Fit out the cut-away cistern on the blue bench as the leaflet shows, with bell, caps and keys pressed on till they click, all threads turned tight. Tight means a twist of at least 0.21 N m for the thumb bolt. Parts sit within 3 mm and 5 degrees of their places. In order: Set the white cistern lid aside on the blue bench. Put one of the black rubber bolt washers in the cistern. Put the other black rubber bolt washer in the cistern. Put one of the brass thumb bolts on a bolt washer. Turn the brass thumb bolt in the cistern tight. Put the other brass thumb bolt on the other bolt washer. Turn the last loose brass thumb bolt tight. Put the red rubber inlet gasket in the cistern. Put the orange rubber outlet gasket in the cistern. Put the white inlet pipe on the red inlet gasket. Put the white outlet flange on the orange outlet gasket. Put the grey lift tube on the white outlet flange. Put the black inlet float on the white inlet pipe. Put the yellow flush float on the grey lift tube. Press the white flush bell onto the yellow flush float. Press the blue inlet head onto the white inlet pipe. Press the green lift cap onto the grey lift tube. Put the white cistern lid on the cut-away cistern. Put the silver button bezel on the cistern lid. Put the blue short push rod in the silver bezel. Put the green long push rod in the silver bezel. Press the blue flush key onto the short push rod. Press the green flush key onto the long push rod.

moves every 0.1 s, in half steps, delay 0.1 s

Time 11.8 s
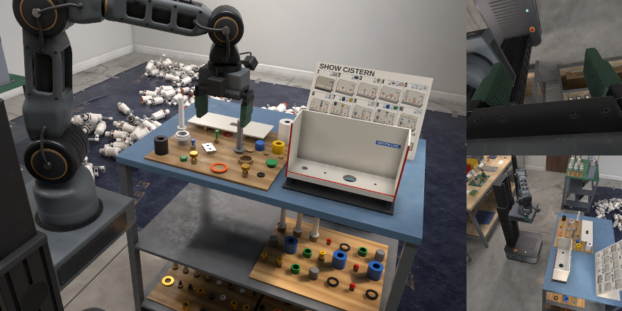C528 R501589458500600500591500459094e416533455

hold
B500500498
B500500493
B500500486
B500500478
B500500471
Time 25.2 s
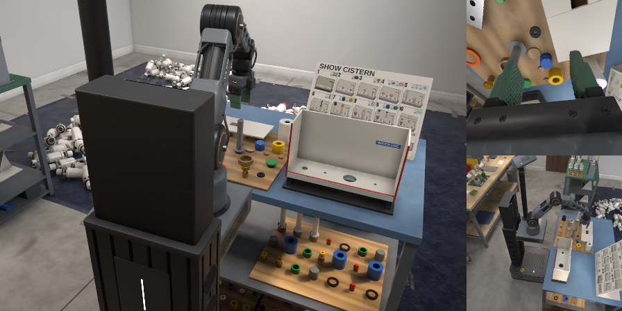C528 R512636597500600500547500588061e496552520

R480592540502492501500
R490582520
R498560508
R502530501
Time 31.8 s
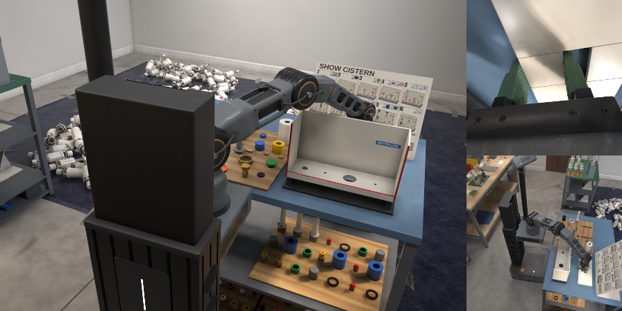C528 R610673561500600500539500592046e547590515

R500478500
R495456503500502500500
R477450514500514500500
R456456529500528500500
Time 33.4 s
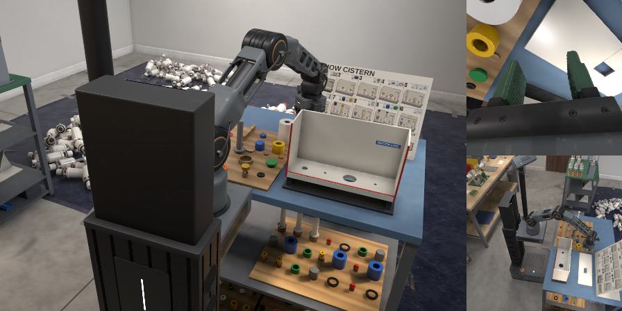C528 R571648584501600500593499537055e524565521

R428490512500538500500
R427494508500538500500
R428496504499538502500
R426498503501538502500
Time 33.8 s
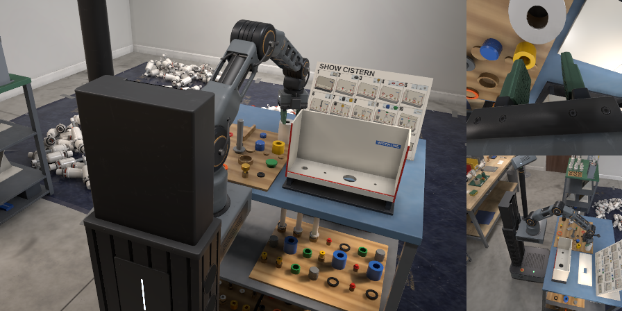C528 R556646586501600500599499510042e517560520

R424500503502538501500
R423500500500538500500
R425500501500538500500
R425500501500538500500
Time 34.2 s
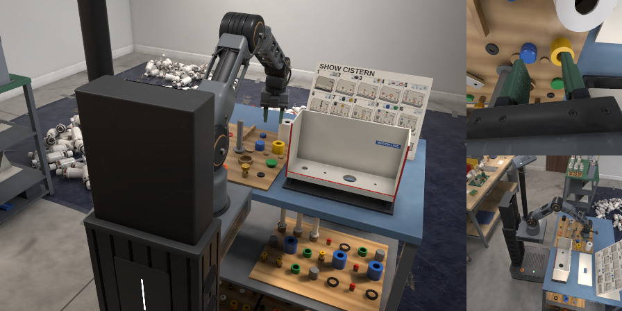C528 R540646587500600500598500483042e509555519

R427504501500538500500
R432508503500538500500
R441516501499538502500
R448526501499536502500
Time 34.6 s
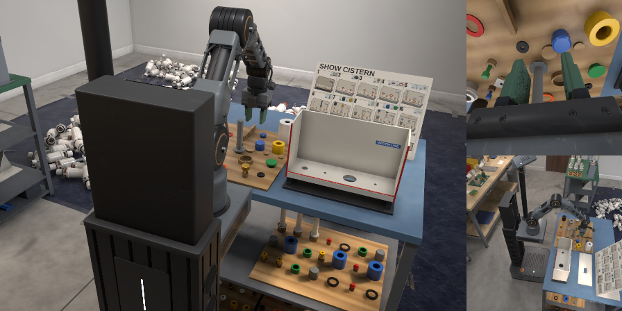C528 R525647587501600500590499456042e502552518

R454552501500526500500
R458574500500512500500
R473574500
R490556499
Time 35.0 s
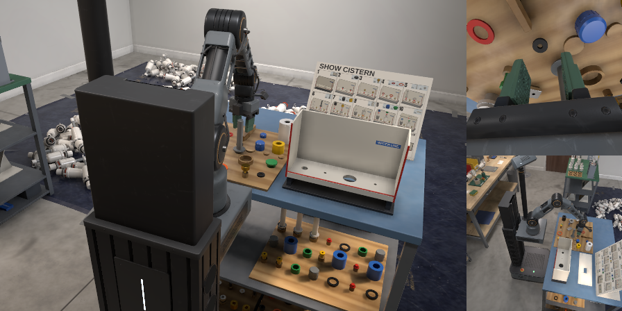C528 R515657587500600499580499440042e499555522

R498530499
hold
hold
hold
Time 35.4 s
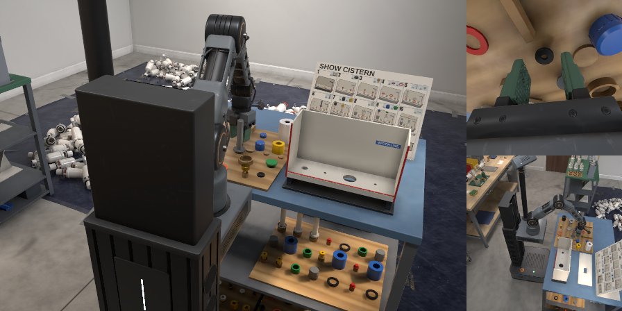C528 R513665587500600499580499440042e499558526

R500508500
R500518500502502501500
R500524500
R501522498
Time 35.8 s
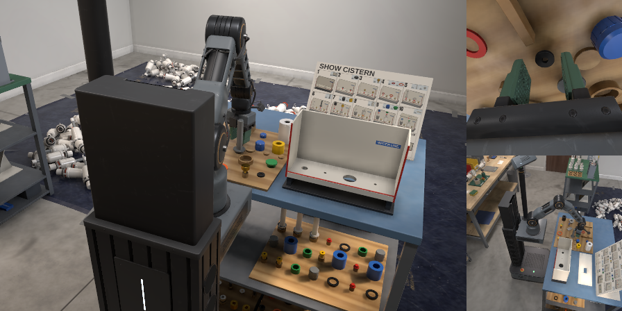C528 R513667587500600500580500439042e499559526

R500520500
R500518500
R500510500
hold
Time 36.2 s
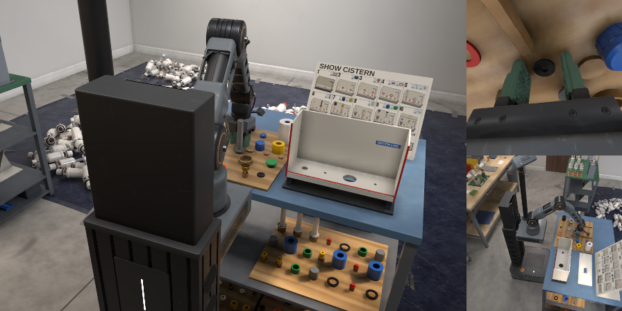C528 R513671587500600500579500439042e500561528

R500500500
R500500500500500500472
hold
R500500500
hold
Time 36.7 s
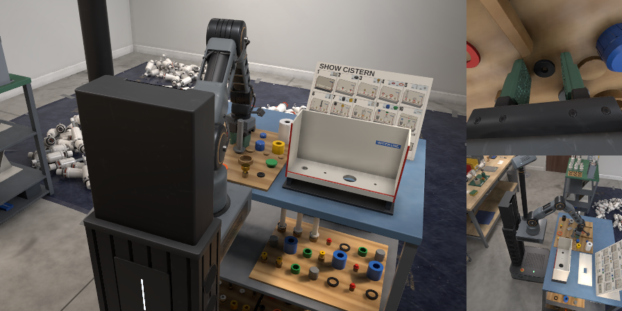C528 R513671587500600500579500439037e500561528

hold
hold
hold
hold
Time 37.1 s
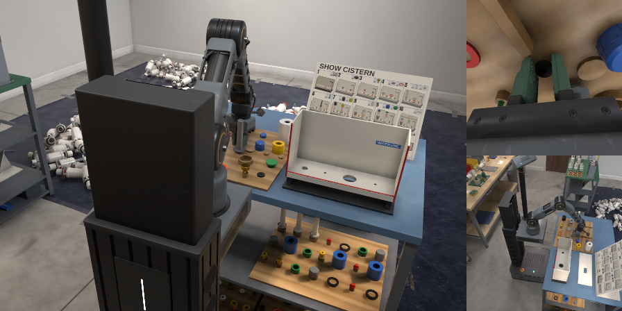C528 R513671587500600500579500439021e500561528

R500476500500500500491
R507452498500498500500
R532434484
R560432472500496500500
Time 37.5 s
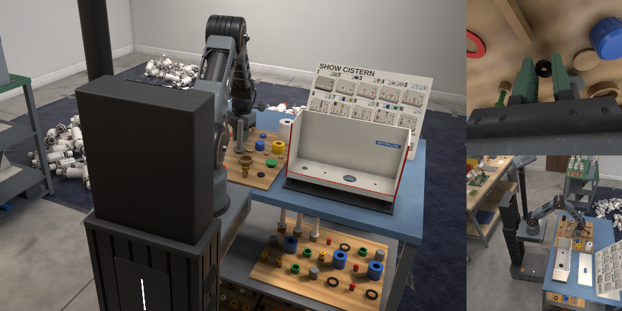C528 R514665587500600501580500440021e500559526

R577428464500496500500
R580430461498494499500
R582430462498494499500
R582430462498494499500
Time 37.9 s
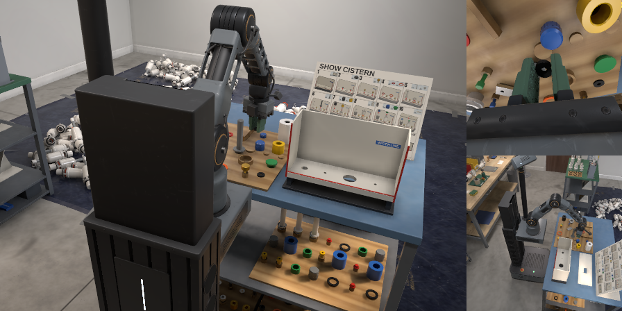C528 R530650579500600500582500443020e504551516

R582430462500496500500
R582432462500496500500
R582432462500494500500
R582430462498494499500
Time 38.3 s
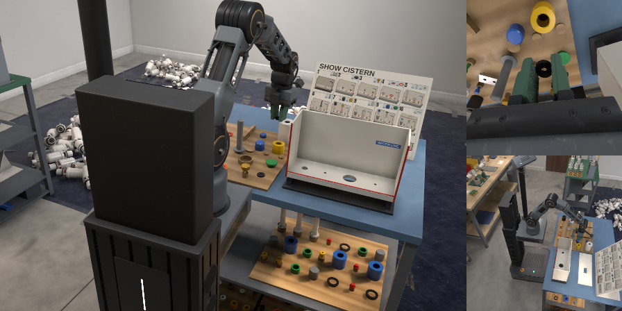C528 R547636571500600501584501446020e508546508

R580430461498494499500
R583432460
R582440455500496500500
R582446447500494500500
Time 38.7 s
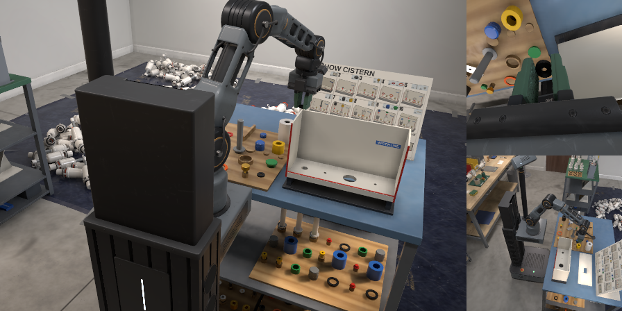C528 R565621563499600500586501449020e512544502

R581458436499492498500
R582470428499494498500
R576484420500494500500
R574492413500494500500
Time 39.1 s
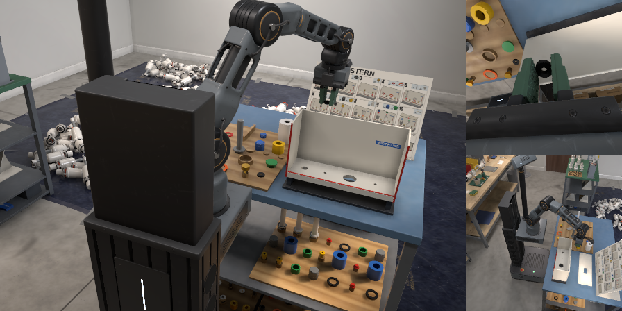C528 R582613549500600500588500453020e517544497

R572498413500494500500
R572500411498492499500
R570502412498492499500
R570504412500494500500
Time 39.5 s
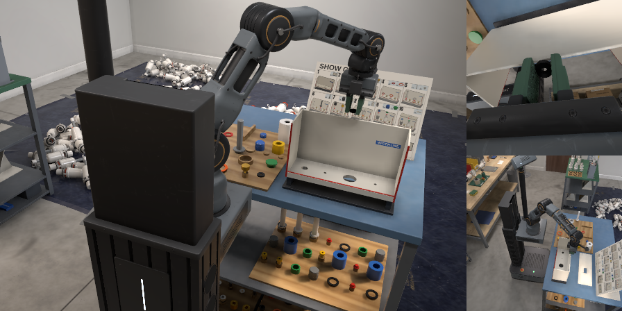C528 R597613531500600500591500458020e523545491

R567514415500494500500
R564528419498492499500
R549546439
R533562460
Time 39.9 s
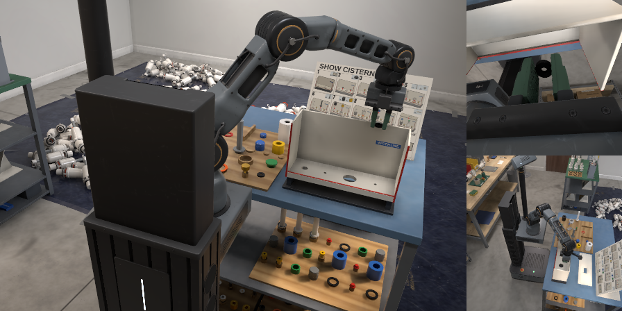C528 R610617514499600500593501463020e531549486

R519574478
R510578488
R503580497
R500580500
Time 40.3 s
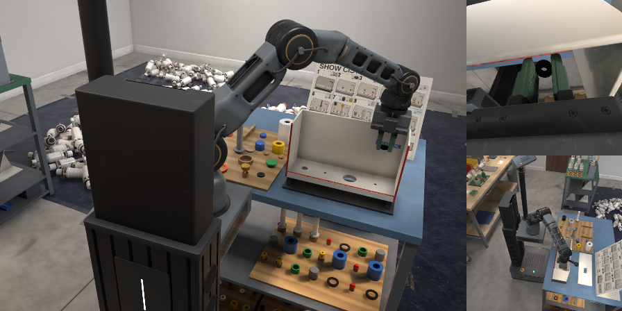C528 R614632509500600500593500463020e537554485

R499580502
R499578502
R500568500
R500554500
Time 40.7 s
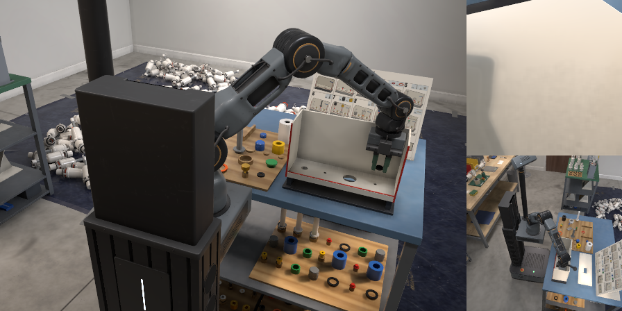C528 R614649509500600499593500463020e542558487

R500528500
R498510499
hold
hold
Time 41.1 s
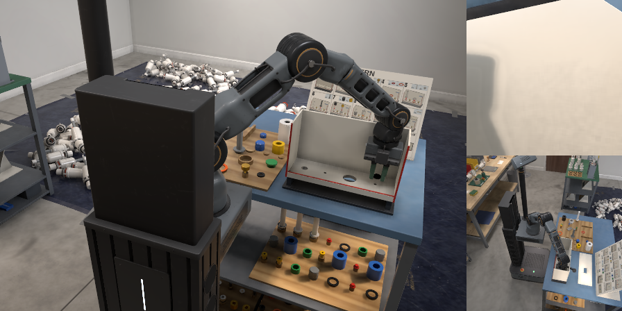C528 R614654509500600500593500463020e544561488

R500510500
R499520498
R499524498
R499518498
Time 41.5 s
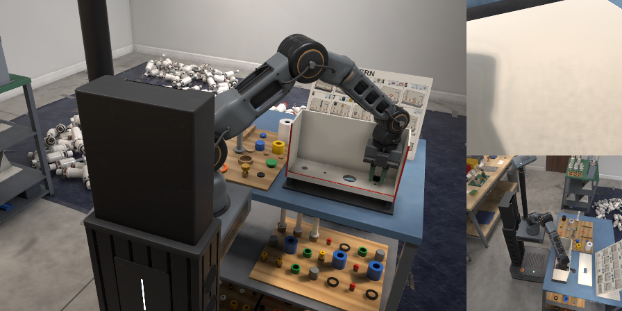C528 R614657509500600500593500463020e545562488

R498516499
R500512500500498500514
hold
R500502500
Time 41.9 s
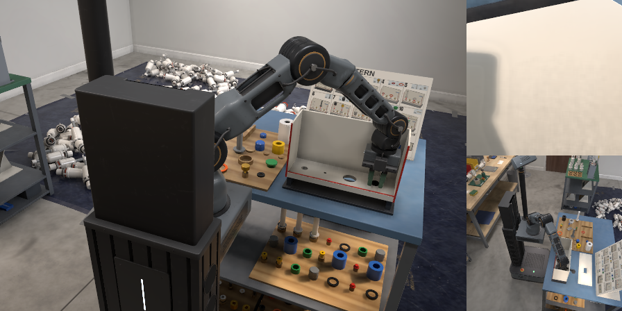C528 R614660509500600500593500464020e546563488

hold
hold
hold
hold
